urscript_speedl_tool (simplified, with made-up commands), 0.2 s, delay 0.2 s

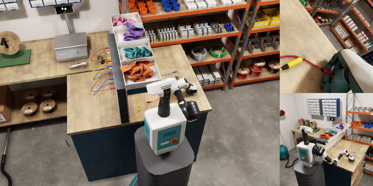R 386 1696 1553, 7 100 -2, 85 -5 53, 0, tips 17 36 105, 18 58 107, 7 44 70, -10 40 62, -21 40 56. Base. Camera 1691, -2 73 68, 100 3 0

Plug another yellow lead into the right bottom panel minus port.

speedl(in_tool([0.048, 0.123, -0.115, 0.04, 0.02, -0.04]), a=5)
rq_move(254)
set_thumb([0.000, 0.000, 0.000])
set_index([0.000, 0.000, 0.000])
set_middle([0.000, 0.000, -0.005])
set_ring([0.000, 0.000, 0.000])
set_little([0.000, 0.000, 0.000])
set_base([0.000, 0.000, 0.00])
